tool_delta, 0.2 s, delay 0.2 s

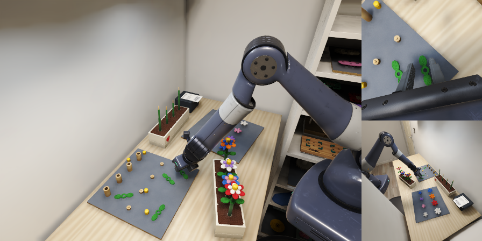R -2 688 653, -28 87 41, 83 1 55, 32. Base. Camera 733, 0 57 82, 100 1 0

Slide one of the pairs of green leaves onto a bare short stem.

R485502514499500501498 B500500500
